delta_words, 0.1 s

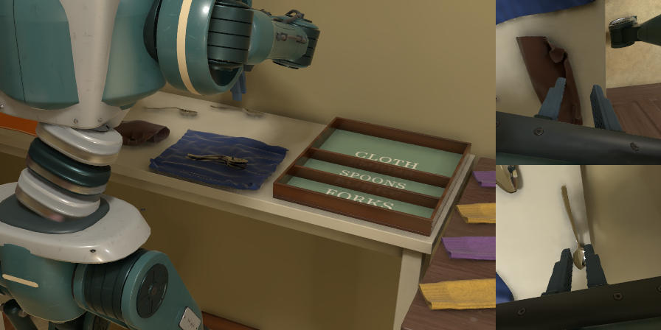R -13 660 1624, 13 95 29, 37 -32 88, 18. L -273 606 1441, 0 100 -1, -72 -1 -70, 36. Base. Camera 719, 0 46 89, 100 -1 0

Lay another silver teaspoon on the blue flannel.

R down 10 away 4 tipaway 0 L right 0 B500500500
